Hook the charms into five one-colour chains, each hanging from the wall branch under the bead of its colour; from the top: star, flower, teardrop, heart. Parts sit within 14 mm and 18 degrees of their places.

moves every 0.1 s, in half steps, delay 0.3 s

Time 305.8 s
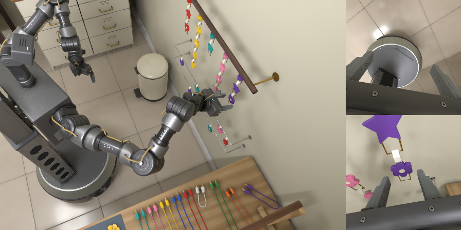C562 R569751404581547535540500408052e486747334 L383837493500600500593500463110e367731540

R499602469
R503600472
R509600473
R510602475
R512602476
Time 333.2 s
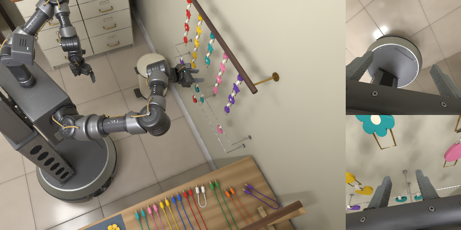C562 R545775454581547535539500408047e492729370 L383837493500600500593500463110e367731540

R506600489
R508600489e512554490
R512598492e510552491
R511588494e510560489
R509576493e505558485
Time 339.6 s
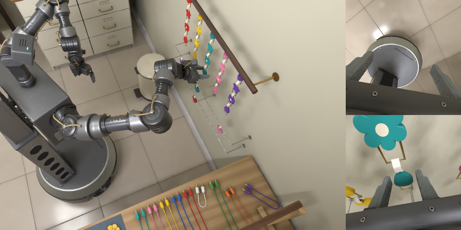C562 R553773461581547535539500408047e494734375 L383837493500600500593500463110e367731540

R477502490
R454510482
R455538488e501504494
R473570502500500500514e509522508
R484598513e513534520
R485608518
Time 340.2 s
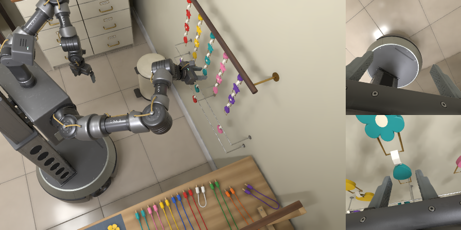C562 R548774459581547535539500408047e494734374 L383837493500600500593500463110e367731540

R485612518
R488610520
R495600519
R499584516e507542521
R500564512e505530519
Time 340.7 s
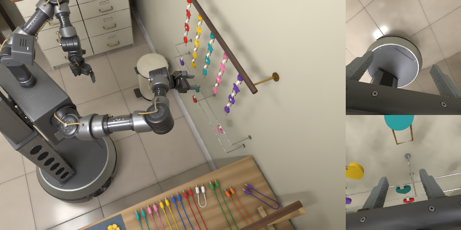C562 R543797462581547535539500408061e497743379 L383837493500600500593500463110e367731540

R498544510
R499524506
hold
hold
hold
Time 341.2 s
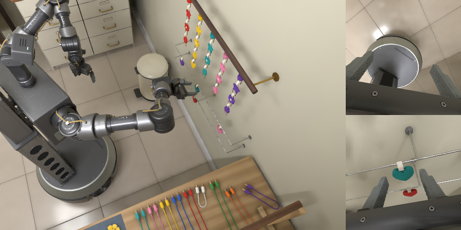C562 R542818466581547535539500408061e499754385 L383837493500600500593500463110e367731540

hold
R517508507
R534516514
R536516514
R526508513
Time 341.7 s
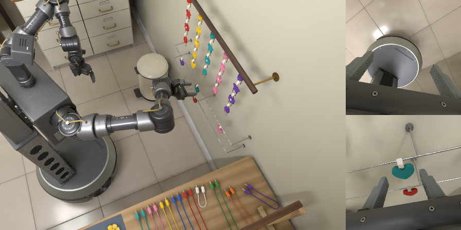C562 R542819466581547535539500408061e499754386 L383837493500600500593500463110e367731540

R513502508
hold
hold
R500500498502500500484
hold
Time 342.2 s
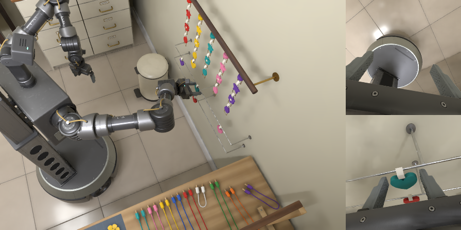C562 R549822469581547535539500408061e499756387 L383837493500600500593500463110e367731540

hold
hold
hold
hold
R498490500
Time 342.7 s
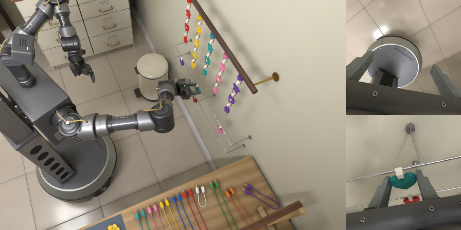C562 R549822469581547535539501408046e499757387 L383837493500600500593500463110e367731540

R498482500498500500500
R492482499
R487488496
R477494490
R470496485
R468486483
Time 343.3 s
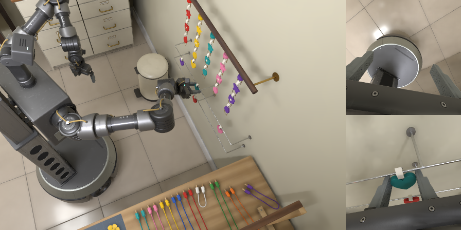C562 R549819469581547535539500408045e499755387 L383837493500600500593500463110e367731540

R473470481e496478487
R485450481e495468483
R497434479e494462477
R508422479e493462470
R512412478e490458462
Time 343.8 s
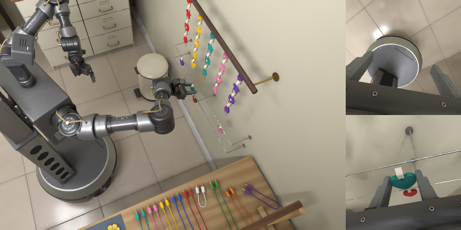C562 R542816465581547535540500408045e499753384 L383837493500600500593500463110e367731540

R515418480e489460468
R515426484500500500500
R514446490
R511460494
R507480497
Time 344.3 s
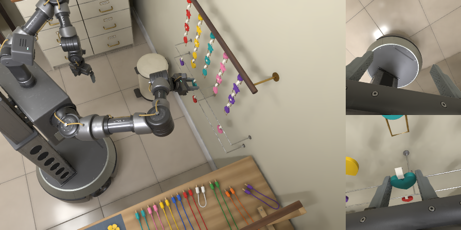C562 R543796459581547535540500408045e497743376 L383837493500600500593500463110e367731540

hold
R500500500
hold
R502500500
R517498507
R534498514
R536500514
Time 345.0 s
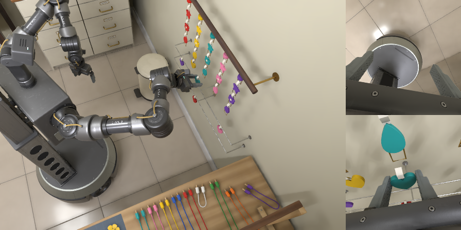C562 R546787458581547535540500408045e495740373 L383837493500600500593500463110e367731540

R527502511
R513506506
R504514503
R498516500
R498512500500500500510
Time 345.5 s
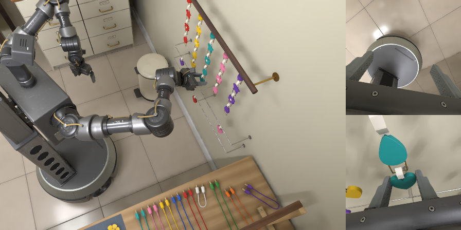C562 R552787460581547535539500408045e496741375 L383837493500600500593500463110e367731540

hold
hold
hold
hold
hold
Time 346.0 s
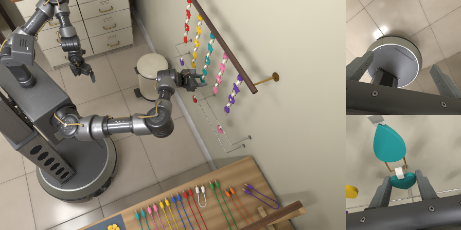C562 R553790461581547535540500408046e497743375 L383837493500600500593500463110e367731540

hold
R477502490
R454510482
R458538487e502506500
R474570500500500500505e506522511
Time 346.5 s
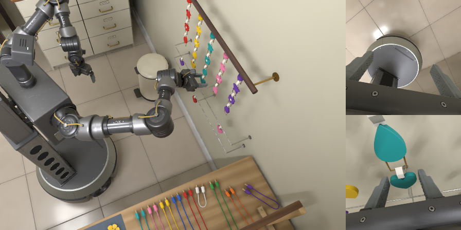C562 R552790461581547535539500408055e496743375 L383837493500600500593500463110e367731540

R484596510
R486608512
R486612512
R487608514e508554528
R491612515e505552531
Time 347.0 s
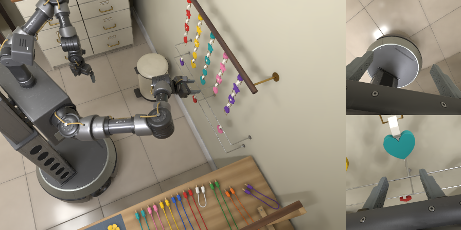C562 R544806460581547535540500408060e498747376 L383837493500600500593500463110e367731540

R495610515e504550535
R499598516
R499582516e498550526
R500564512e502546514
R501546508e499536508
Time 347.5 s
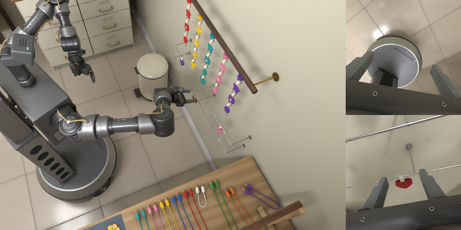C562 R542835463581547535539500408060e500761384 L383837493500600500593500463110e367731540

R501524504e499516506
hold
hold
hold
R519506507
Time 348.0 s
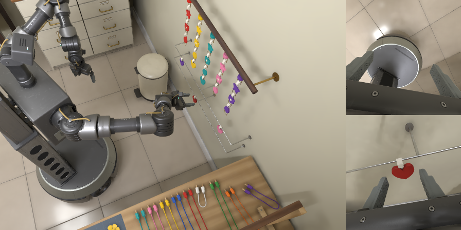C562 R542848466581547535540500408060e499771389 L383837493500600500593500463110e367731540

R534514514e498514512
R536516516e496522512
R526510513e500518502
hold
R504500501
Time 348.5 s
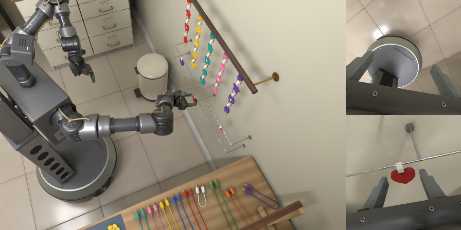C562 R547850468581547535540500408060e499772390 L383837493500600500593500463110e367731540

hold
R500500500500500500484
hold
hold
hold
hold
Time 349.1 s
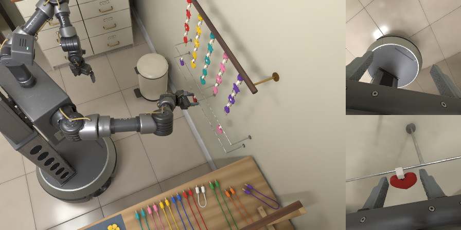C562 R549850469581547535540500408060e499775391 L383837493500600500593500463110e367731540

hold
R500490500
R498482500
R492482497
R487490494
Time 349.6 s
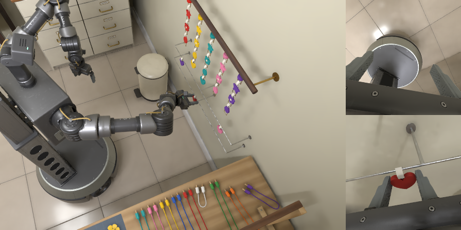C562 R549850469581547535540500408045e499775391 L383837493500600500593500463110e367731540

R477494490
R469496489
R465488492
R463476502
R468460521
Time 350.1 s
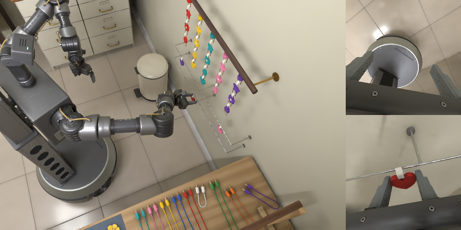C562 R546847467581547535540500408045e499773388 L383837493500600500593500463110e367731540

R474446536
R474432548
R470422556
R470420558e491482565
R474420558
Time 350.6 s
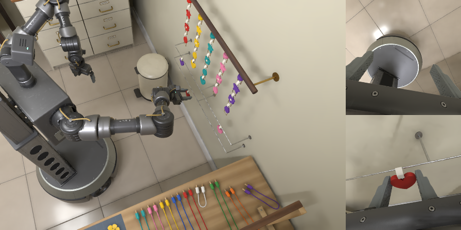C562 R537838472581547535540500408045e499773388 L383837493500600500593500463110e367731540

R476418561
R476422559
R478422561e475436577
R478422561e467412576
R480418561e458396570
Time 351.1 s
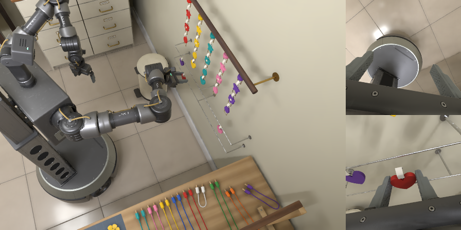C562 R530816487581547535540500408045e497768404 L383837493500600500593500463110e367731540

R480420561e451398565
R485428554e450414554
R488438547e454430545
R492454535e462448532
R494466525e474468522
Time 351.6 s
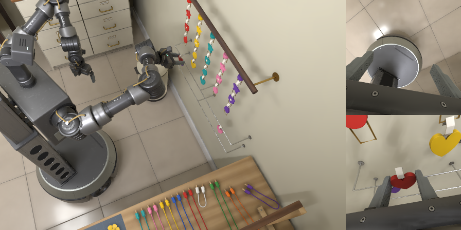C562 R525796503581547535540500408045e487746422 L383837493500600500593500463110e367731540

R496482513500500500500
hold
R500500500
hold
R502500500
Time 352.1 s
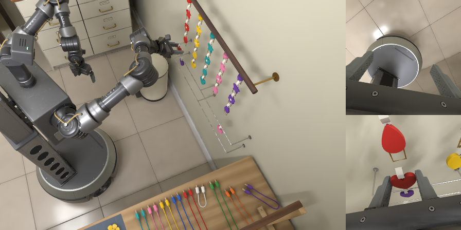C562 R523787510581547535539500408045e479734430 L383837493500600500593500463110e367731540

R519500507
R535500512
R536500514
R527502511
R513508506
R504516503
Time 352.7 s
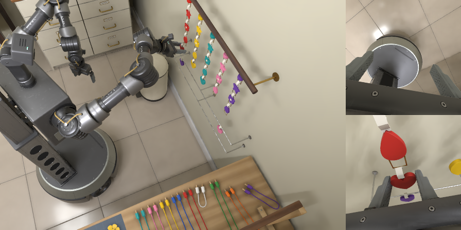C562 R528787512581547535539500408045e479735430 L383837493500600500593500463110e367731540

R500514500
R500510500500500500510
hold
hold
R498500500
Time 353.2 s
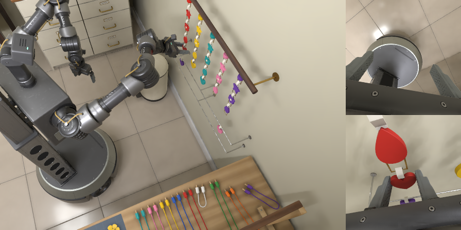C562 R530789513581547535540500408045e480738431 L383837493500600500593500463110e367731540

hold
hold
hold
R475502490
R455510480
R458532485
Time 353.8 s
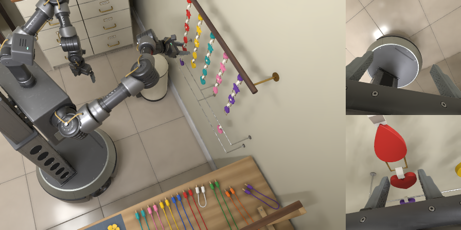C562 R530790513581547535540500408055e480738431 L383837493500600500593500463110e367731540

R478558496500500500504
R489582506
R492590509e498548526
R494580509
R497568508
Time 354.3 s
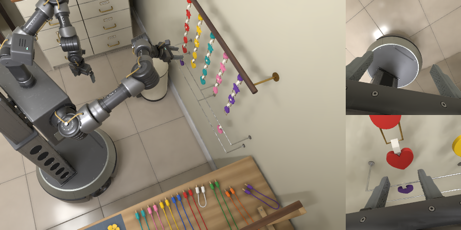C562 R523798511581547535540500408055e480741431 L383837493500600500593500463110e367731540

R499554506
R501540506
R502520502
hold
hold
